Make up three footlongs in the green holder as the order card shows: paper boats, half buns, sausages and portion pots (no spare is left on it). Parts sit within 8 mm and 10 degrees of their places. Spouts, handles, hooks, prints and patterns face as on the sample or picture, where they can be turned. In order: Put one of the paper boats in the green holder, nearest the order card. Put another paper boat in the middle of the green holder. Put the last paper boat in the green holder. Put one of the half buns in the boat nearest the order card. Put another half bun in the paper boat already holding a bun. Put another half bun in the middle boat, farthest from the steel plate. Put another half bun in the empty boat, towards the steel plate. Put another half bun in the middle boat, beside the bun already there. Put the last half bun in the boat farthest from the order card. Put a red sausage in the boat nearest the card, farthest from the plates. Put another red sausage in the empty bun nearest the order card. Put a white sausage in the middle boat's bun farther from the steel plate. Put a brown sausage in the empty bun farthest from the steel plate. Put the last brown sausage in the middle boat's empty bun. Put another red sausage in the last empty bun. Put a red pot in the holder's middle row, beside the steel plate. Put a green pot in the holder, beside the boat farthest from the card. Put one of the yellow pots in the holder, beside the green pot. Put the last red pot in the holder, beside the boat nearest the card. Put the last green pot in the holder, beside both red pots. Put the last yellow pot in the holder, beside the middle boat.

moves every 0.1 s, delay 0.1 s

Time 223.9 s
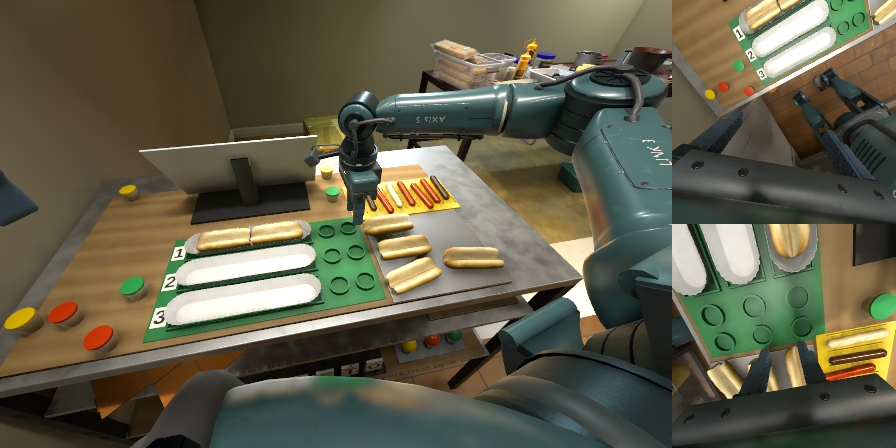C544 R509596357500600500478500597037e579530330 L435528289500600500587500451110e384501241 E476544

hold
hold
R503501501500500500522
R509501504
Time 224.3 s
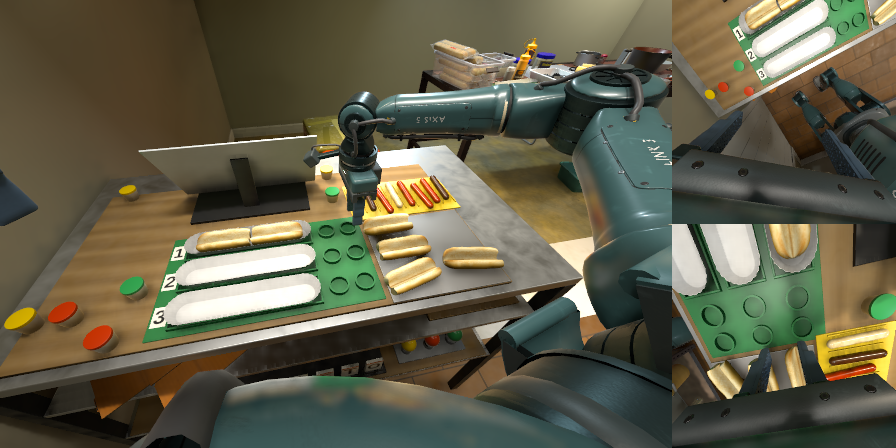C544 R509596357500600500477500597038e579529330 L435527289500600500587500451110e384501241 E476544

R520503508500501500500
R530505513
R536508515500502500500
R537510515
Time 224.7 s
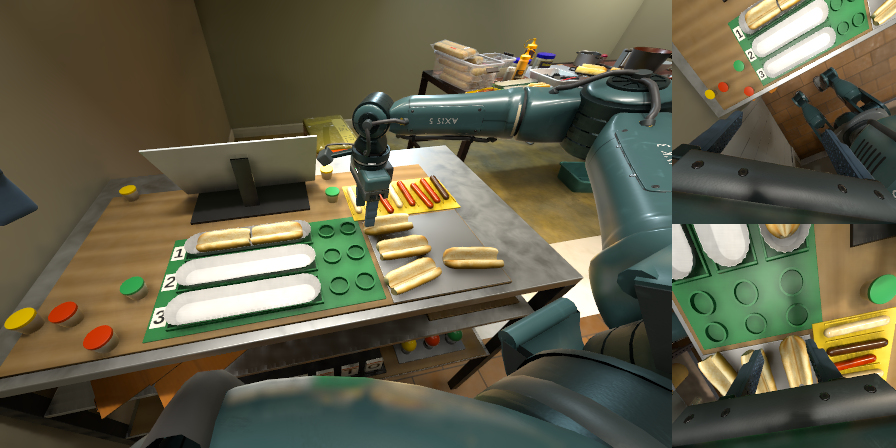C544 R519597362500600500479500598059e587531326 L435527289500600500587500451110e384501241 E476544

R529511511
R519511508500501500500
R509509504
R502506501
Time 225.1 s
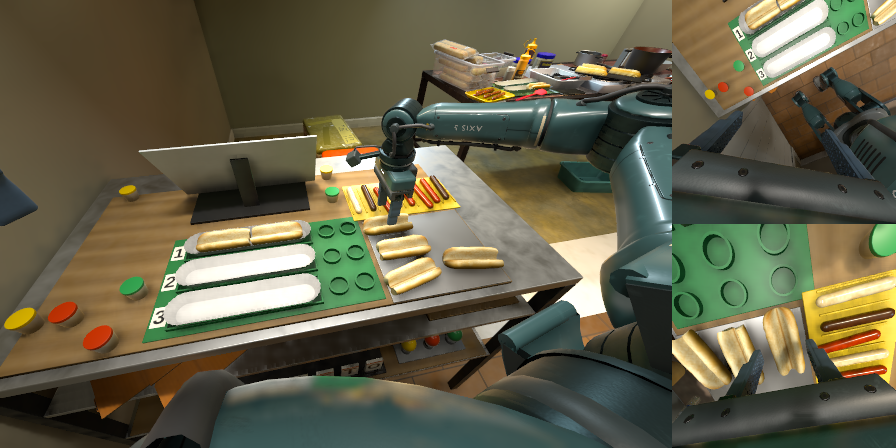C544 R530602366500600500481500598059e591534324 L435527289500600500587500451110e384501241 E476544

R500503500
R500502500
hold
hold
